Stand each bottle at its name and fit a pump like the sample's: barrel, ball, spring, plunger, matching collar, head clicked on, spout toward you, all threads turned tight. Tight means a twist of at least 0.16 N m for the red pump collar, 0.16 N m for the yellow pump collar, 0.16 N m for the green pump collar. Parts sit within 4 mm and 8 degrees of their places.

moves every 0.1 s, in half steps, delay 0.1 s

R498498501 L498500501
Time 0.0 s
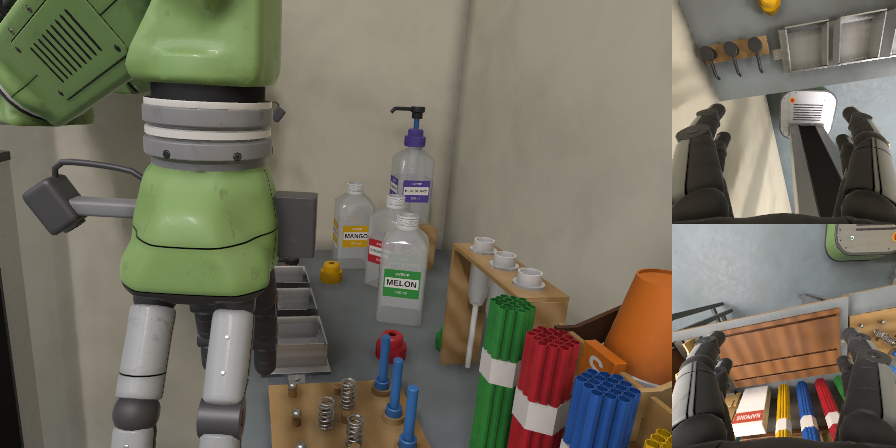C515 R484545313500600500502500600126t518426647i518574647m482574647r482426647e428499364 L454545496500600500498500400126t518574647i518426647m482426647r482574647e379499498

B500496505
B499486519
R498498501 L498498501 B499472538
B500460553
B500453561
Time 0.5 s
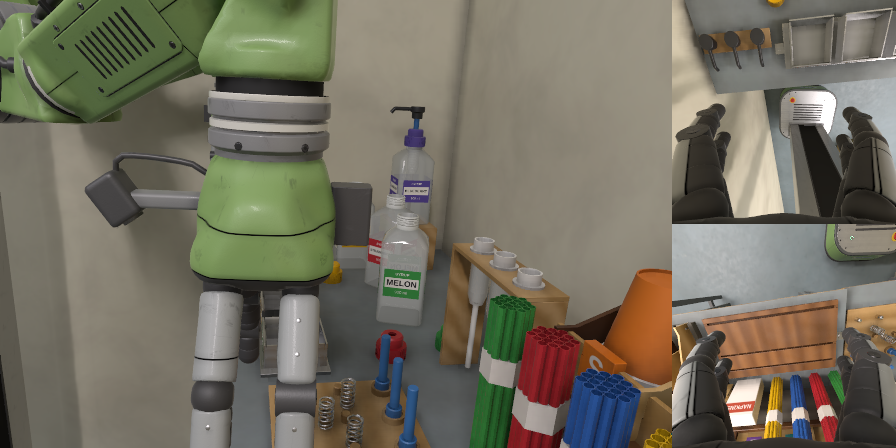C515 R496544317500600499492501600126t518426647i518574647m482574647r482426647e435498360 L448545496500600499508499400126t518574647i518426647m482426647r482574647e374499489

B500452562
B500457558
B500466546
B499479529
hold
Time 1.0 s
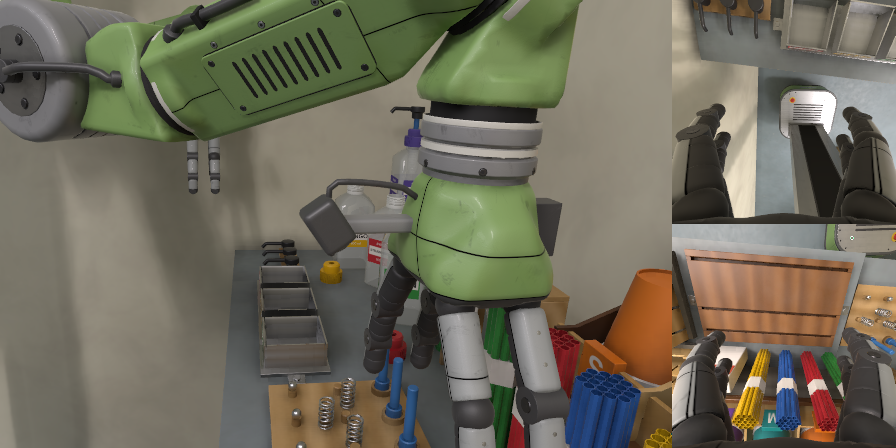C515 R520546319500600501474499597126t518426647i518574647m482574647r482426647e451499353 L440545486500600501526501403126t518574647i518426647m482426647r482574647e367499468

hold
hold
hold
hold
hold
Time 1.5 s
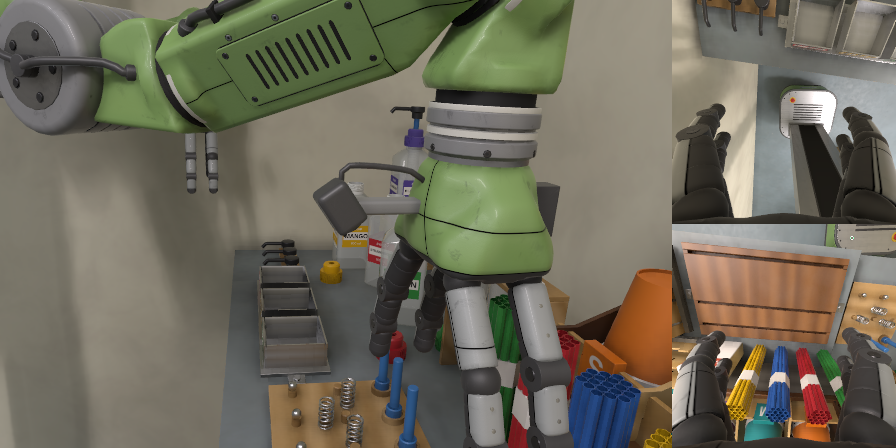C515 R519545321500600500474500596126t518426647i518574647m482574647r482426647e451498353 L439545489500600500526500404126t518574647i518426647m482426647r482574647e366499469

hold
hold
hold
R493490523t500501500i500499500m500499500r500501500 L513498514500488500500t500499500i500501500m500501500r500499500
R490486543501502497500t500507500i500494500m500494500r500506500 L534496524500470500500t500493500i500507500m500507500r500493500
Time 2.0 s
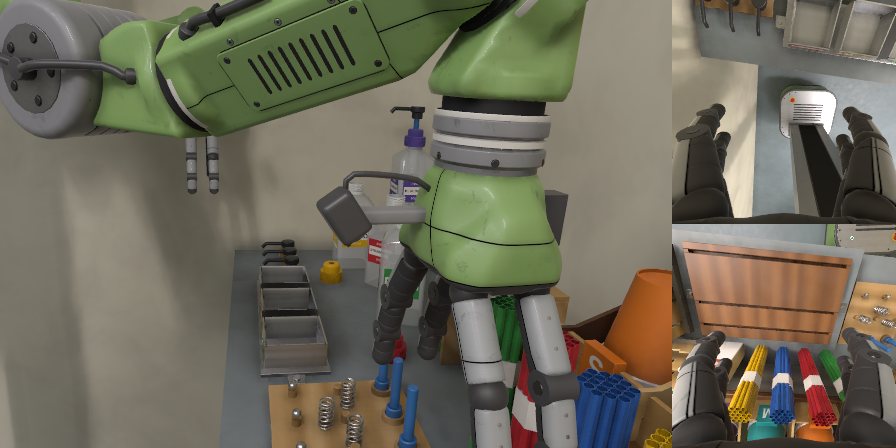C515 R519545322500600500474500596126t518426647i518573647m482573647r482427647e451499354 L440545489500600500529500404126t518574647i518426647m482426647r482574647e368499469

R486482571501504493500t500512500i500488500m500488500r500512500 L560496536500444500500t500488500i500512500m500512500r500488500
R484478595503504492500t500511500i500489500m500489500r500511500 L579496548500420500500t500489500i500511500m500511500r500489500
R479474612502506490500t500509499i500490499m500490499r500511499 L588494553499404498500t500491500i500511500m500511500r500489500
R477472622503506488500t500506500i500489500m500489500r500511500 L586494554501396497500t500494500i500511500m500511500r500489500
R475470623505506487500t500505500i500489500m500489500r500511500 L581496552501392497500t500495500i500511500m500511500r500489500
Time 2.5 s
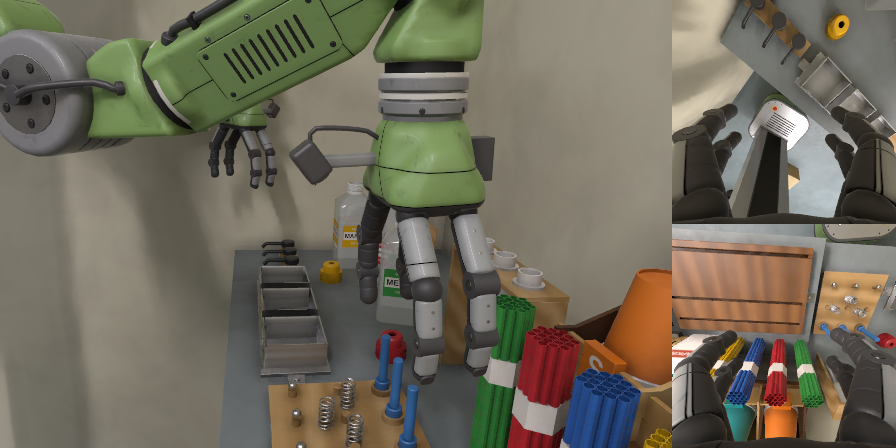C515 R515539347509600501478501598099t518442647i518557647m482557647r482444647e440505366 L461544500499600500586501449099t518558647i518443647m482443647r482557647e391502476

R475470621505508487500t500505500i500488500m500488500r500512500e455510544 L576494547501390497500t500495500i500511500m500511500r500489500
R475472621504508489500t500507500i500489500m500489500r500511500 L574494546502390499500t500493500i500511500m500511500r500489500
R476472619504506489500t500508500i500489500m500489500r500511500 L576494546502390499500t500492500i500511500m500511500r500489500
R481476598503504492500t500508500i500488500m500488500r500512500e472496529 L576496546501392497500t500492500i500512500m500512500r500488500
R485484574503502496500t500509500i500490500m500490500r500510500e483494520 L576496546501392497500t500492500i500512500m500512500r500488500e543500519
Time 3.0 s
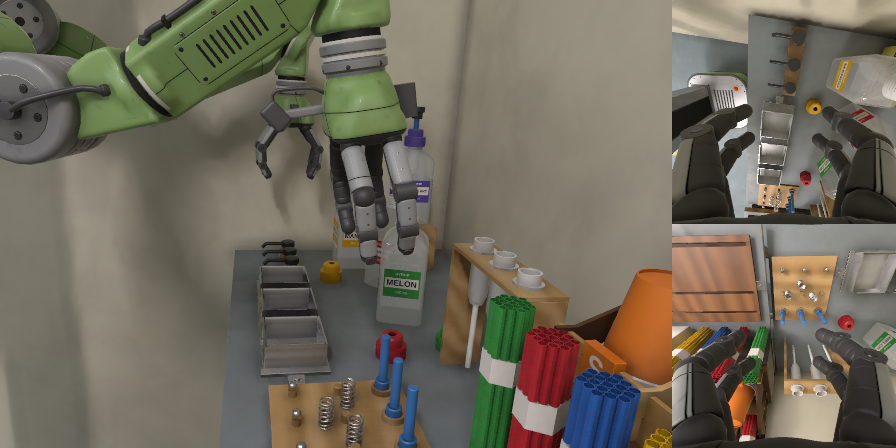C515 R509532377520598502484501599072t518452647i518540647m482540647r482460647e429507376 L482543513499600499589501545072t518548647i518460647m482460647r482540647e414503486

R491490540t500509500i500495500m500495500r500505500 L576494547502392499500t500491500i500512500m500512500r500488500
R495494513502500499500t500509500i500497500m500497500r500503500 L582494549502392499500t500491500i500510500m500510500r500490500
R497500499502500499500t500501500i500498500m500498500r500502500 L591492554502392499500t500489500i500506500m500506500r500494500
Rt500510498i500482496m500482496r500518496 L591494554502396499500t500488500i500504500m500504500r500496500
Rt500502500i500499500m500499500r500501500 L579492548503418496500t500496499i500507498m500507498r500493498
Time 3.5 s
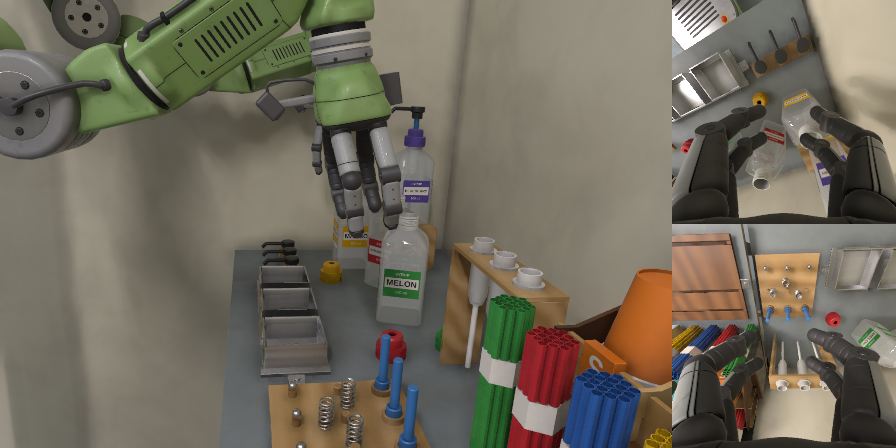C515 R508531383521598503484500599052t518463646i518530646m482530646r482470646e428507377 L504542527498600500512501599044t518532647i518473647m482473647r482527647e436493497

Rt500502500i500501500m500501500r500499500 L560494537503442496500t500484495i500525491m500525491r500475491
Rt500500501i500508501m500508501r500492501 L531498518501468497500t500496500i500499500m500499500r500501500
Rt500502500 L507498505t500487497i500512496m500512496r500488496
Lt500504502i500487504m500487504r500513504
hold
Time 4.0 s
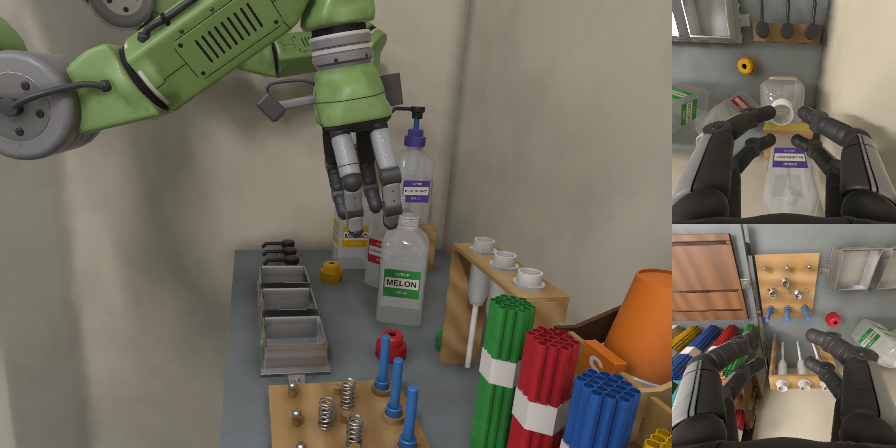C515 R508531383521598503484500599050t518467646i518533646m482533646r482468646e428507377 L513541532499600500484500599019t518520645i518485644m482485644r482515644e443485501

hold
hold
L499514498
L501528497
L498538496
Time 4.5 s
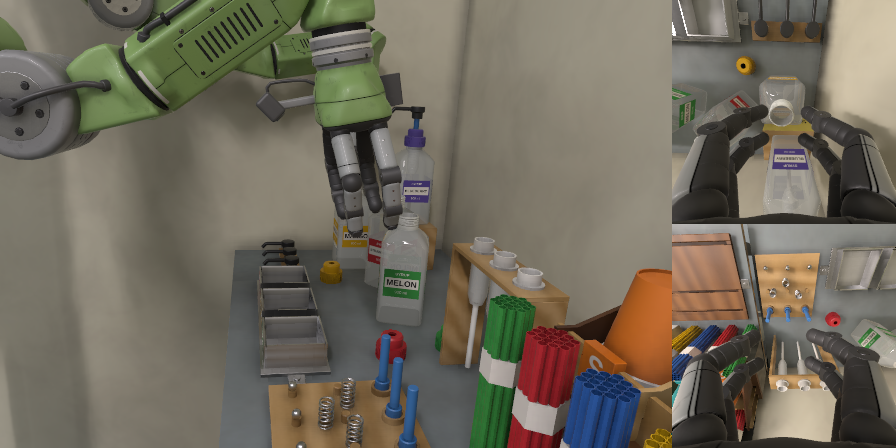C515 R508531383521598503484500599050t518467646i518533646m482533646r482467646e428507377 L513545532499600500484500599036t518526646i518474647m482474647r482526647e443485500

L496540497t500498500i500503500m500503500r500497500
L497540499t500495500i500505500m500505500r500495500
L497532499
L497518499t500496500i500505500m500505500r500495500
L497506499t500496500i500505500m500505500r500495500
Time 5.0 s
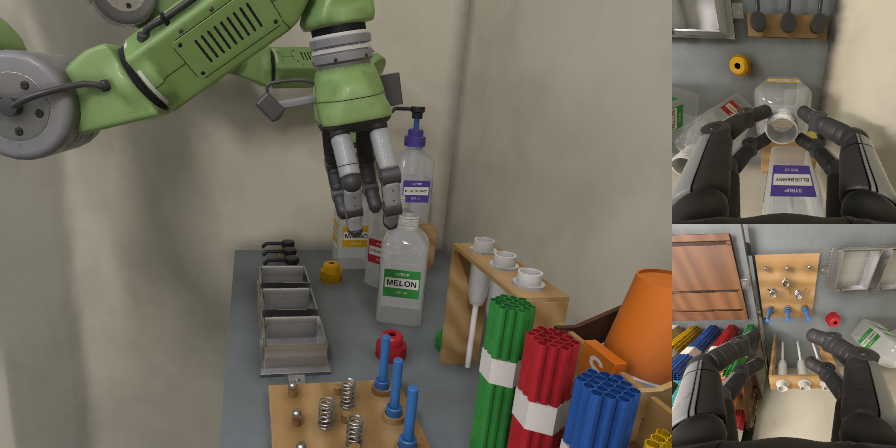C515 R508531383521598503484500599050t518467646i518533646m482533646r482467646e428507377 L513554532499600500484500599026t518521646i518479647m482479646r482521647e443486500

Lt500496500i500505500m500505500r500495500
Lt500496500i500501500m500501500r500500499
Lt500496501m500499500r500500499
Lt500496501i500499500
Lt500498500i500504499m500505499r500497500
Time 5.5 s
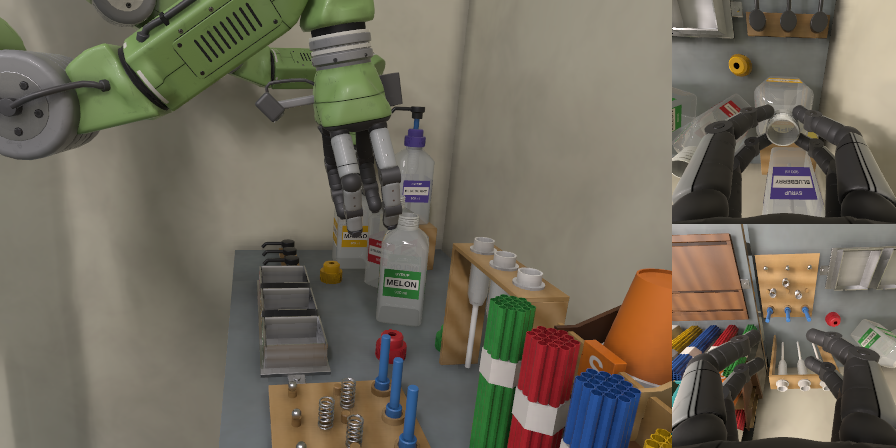C515 R508531383521598503484500599050t518467646i518533646m482533646r482467646e428507377 L513554532499600500484500599019t518516647i518481647m482480647r482520646e443486500

Lt500494497i500512496m500513496r500489497
Lt500490494i500520492m500520492r500482494
Lt500488494i500520492m500521491r500479492
L495498498i500517493
L494496496t499491496i500512495m500515494r500486494
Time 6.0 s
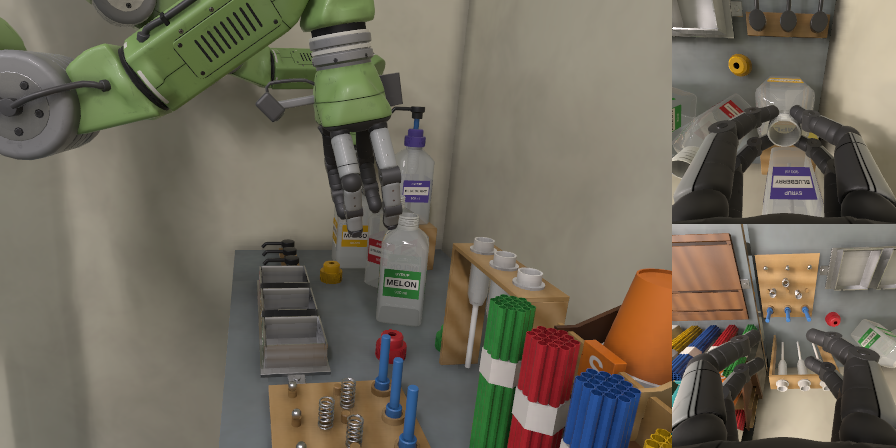C515 R508531383521598503484500599050t518467646i518533646m482533646r482467646e428507377 L513554532499600500484500599011t519513645i518486645m482485646r482516646e443486500

L495496498t499494498i500509497m500512496r500489496
hold
hold
L495480498t499493497
L493460495
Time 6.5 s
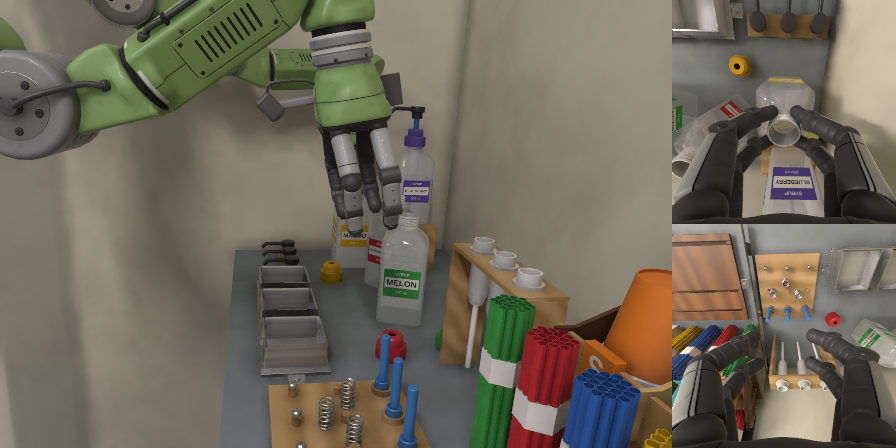C515 R508531383521598503484500599050t518467646i518533646m482533646r482467646e428507377 L513553532499600500484500599012t519514646i518486646m482484646r482516646e442487500

L483442479
L466438457t500492497i500510496m500514495r500488495
R497498499 L452442428t500491496i500512495m500516493r500486494
L446452404t499490495i500514494m500518492r500484493
L445466387t499489495i500515493m500518492r500483493
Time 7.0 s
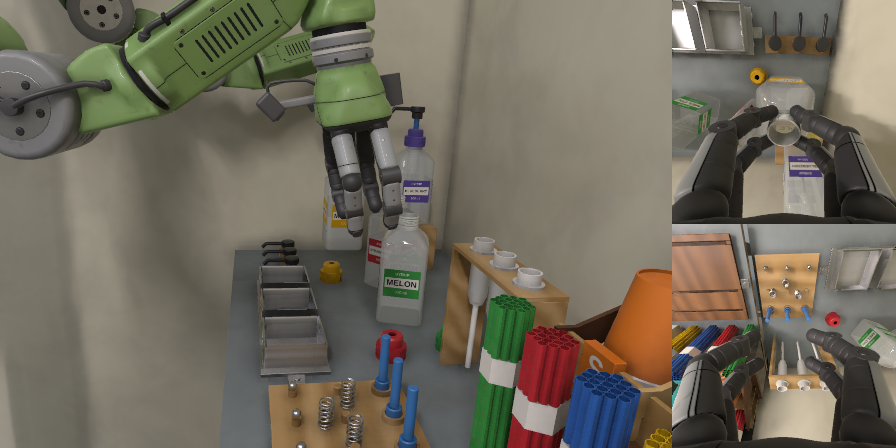C515 R508531383521598503484500599050t518467646i518533646m482533646r482467646e428507377 L504539518501600501484499599012t519513645i518486646m482484646r482516645e434496492

L448478379499498503500
L450490375i500515494
L452498374498498501500
L454506373
L457510374
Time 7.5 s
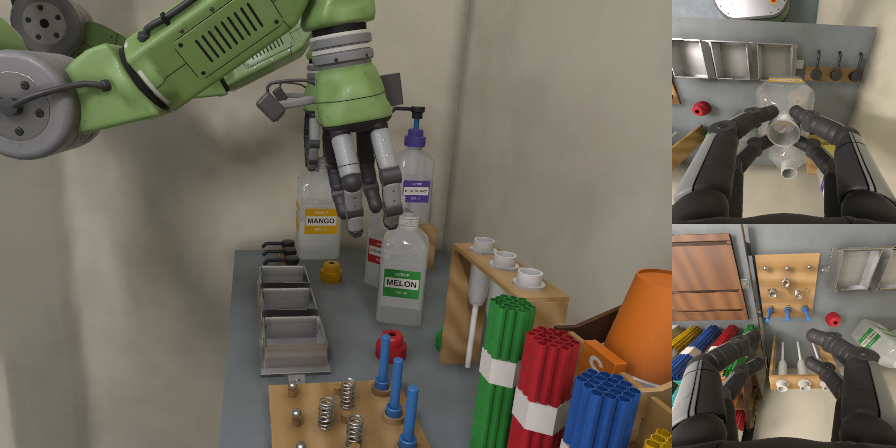C515 R508531383520598503484500599050t518467646i518533646m482533646r482467646e428507377 L492536485501600501483499599011t519513645i518486645m482484646r482516645e420502476

L459514375499500503500
L461516379
L467514396
L475510421
L484504459t498490496i501515494m501515494
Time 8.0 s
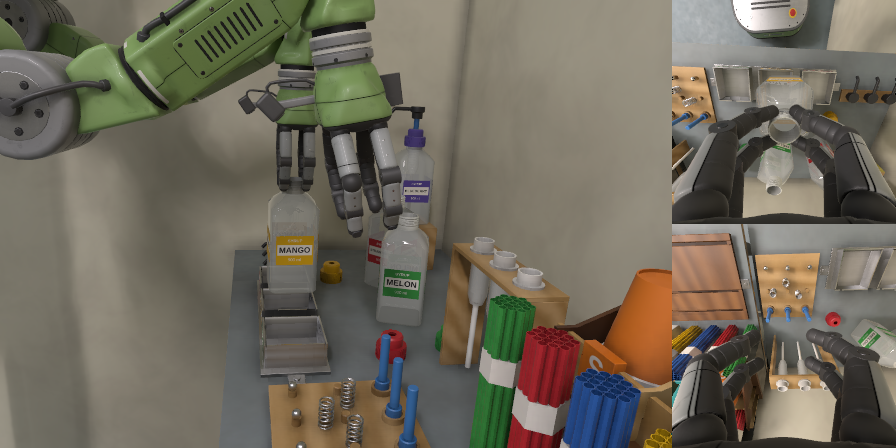C515 R508531383521598503484500599050t518467646i518533646m482533646r482467646e428507377 L483540457500600501483499598011t520513645i518486645m482486645r482515645e412505466

Lt498492497i501512496m501512496r501487495
Lt498494498i501509497m501509497r501490496
Li501509497m501509497r501490497
Li501509496m501510496r501490496
Li501509496m501510496r501490496
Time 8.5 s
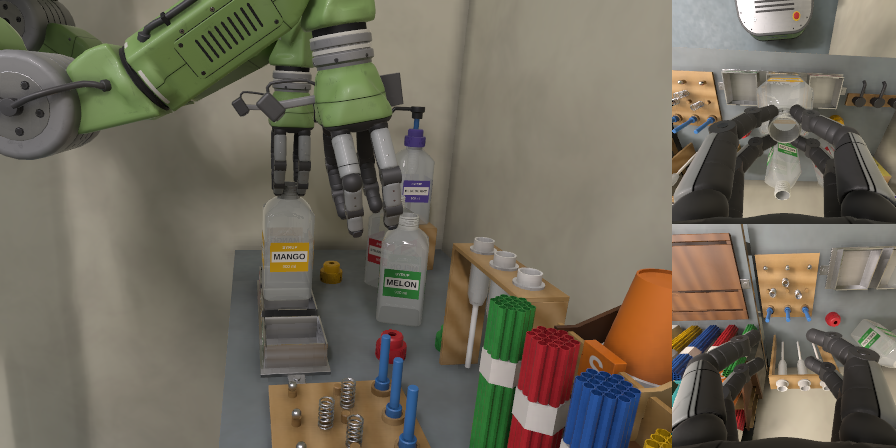C515 R508531383521598503484500599050t518467646i518533646m482533646r482467646e428507377 L482540455500600500483500599012t520513646i518486646m482486646r482515645e411505466

Li501509496m501509496r501490496
L500498500i501509496m501509496r501490496
Li501509497m501509497r501490496
Li501509497m501509497r501490496
Li501509497m501509497r501490496
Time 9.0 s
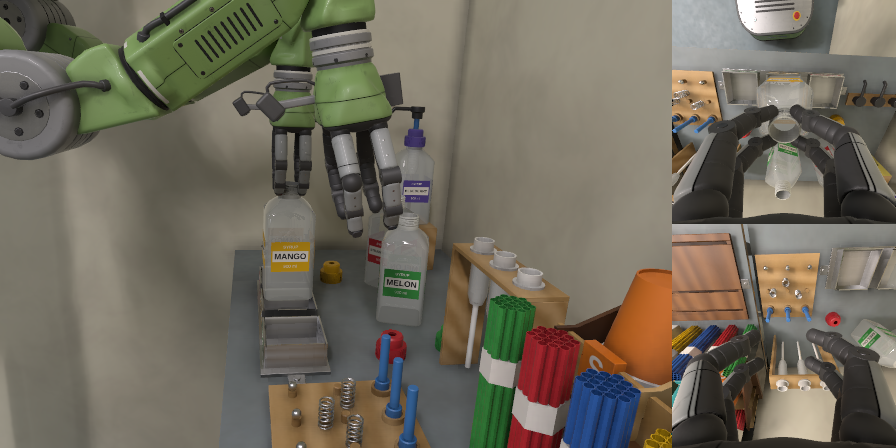C515 R508531383521598503484500599050t518467646i518533646m482533646r482467646e428507377 L483540455500600500483500599012t520513646i518486646m482486646r482515645e412505466

Lt498493497i501510496m501510496r501490496
L498502501i502510496m502510496r501490496
L499506498t498494497i502510496m502510496r502490496
L500514496i502510496m502510496r502490496e500504500
L499526498i502509496m502510496r502490496e496508500
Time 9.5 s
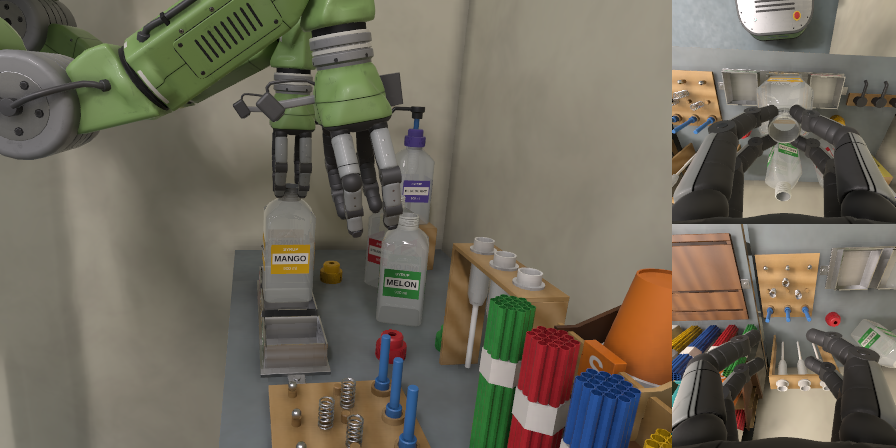C515 R508531383521598503484500599050t518467646i518533646m482533646r482467646e428507377 L483542455500600500483500599012t519513645i518486646m482486645r482515645e412506466

L498538501i502509496m502509496r502490496e492510502
L498544501t498492497i502511496m502511496r502488495
L497538499t498491496i502513495m502513495r502486494
L497528499t498489495i502515494m502515494r502484493
L498518501t498491497i502512496m502512496r502487495
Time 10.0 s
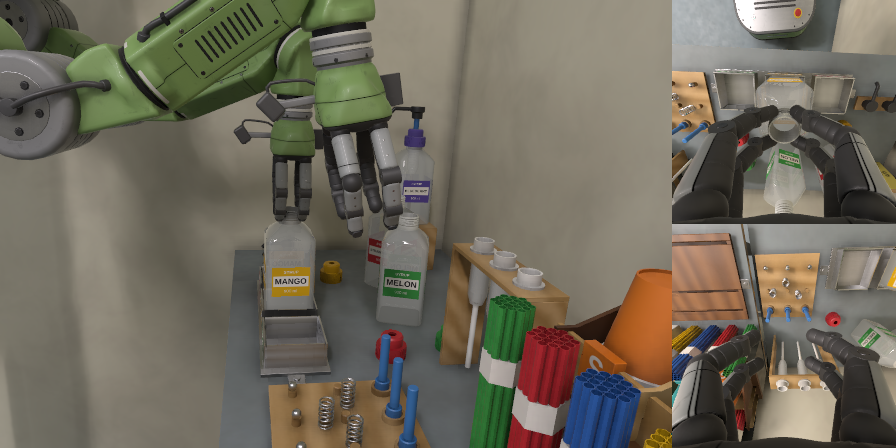C515 R508531383521598503484500599050t518467646i518533646m482533646r482467646e428507377 L483552455500600500483500599011t519513645i518486645m482486645r482515645e410509466

Lt498494497i502509497m502509497r502490496
Lt498492497i502511496m502511496r502488495
Lt498491496i502513495m502513495r502486494
Lt498489495i502514494m502515494r502484493
Lt499495498i501507498m501507498r501492497
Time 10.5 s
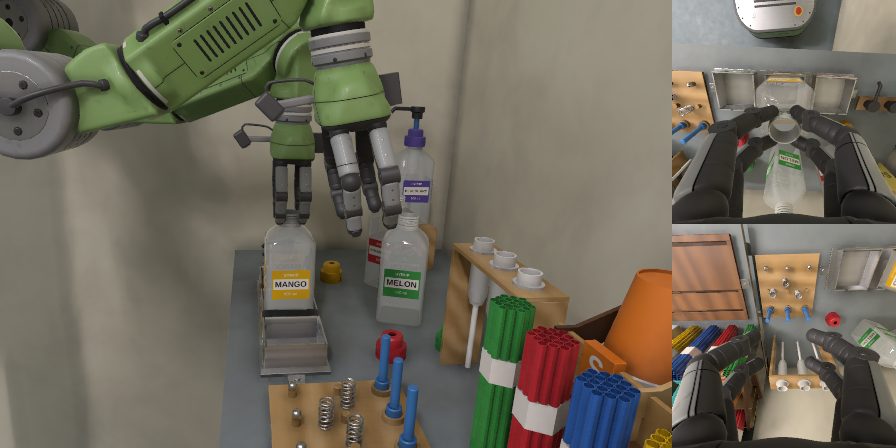C515 R508531383521598503484500599050t518467646i518533646m482533646r482467646e428507377 L483552455500600500483500599011t519513645i518486645m482486645r482515645e410510466

L496504500t500501500i500500501m500500501r500500501
Li500499500m500499500r500501500
Lt500502500i500498500m500498500r500501500
Lt499502500i500497500m500497500r500502500
L496504502t499503500i500496500m500496500r500503500
L496492502t499510501i500489501m500490501r500510501
L496470502t499511501i500488501m500489501r500511501
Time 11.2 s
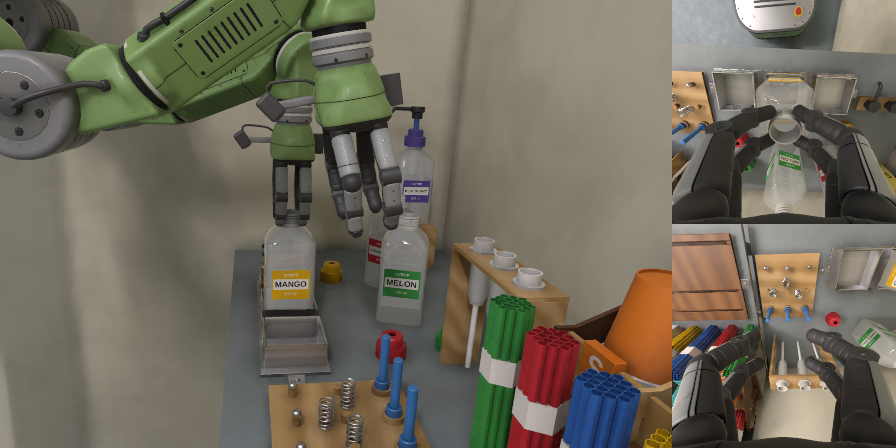C515 R508531383521598503484500599050t518467646i518533646m482533646r482467646e428507377 L483552455500600500483500599023t519519645i518481646m482481645r482520645e410510466

L503454501t499509501i500492501m500492501r500509501
L513452505t499503501i500497501m500497501r500502501
L538460510499506498500t500499500e541464498
L572474516500512496500i500501500e566464499
L602488522501520493500t500499500e580464501
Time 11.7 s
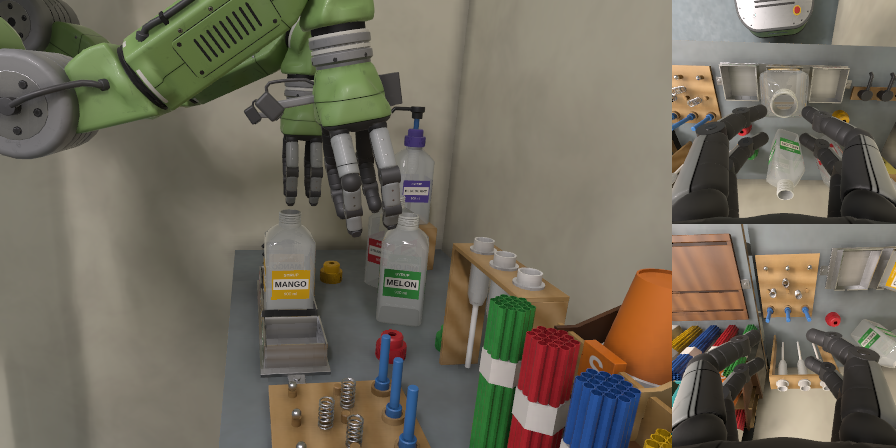C515 R508531383521598503484500599050t518467646i518533646m482533646r482467646e428507377 L492541457501600500487500599037t518526646i518473647m482474647r482527647e418502466

L619496524500528491500
L627496527499530489500
L629498528499526489500
L615498526499518489500
L592498520
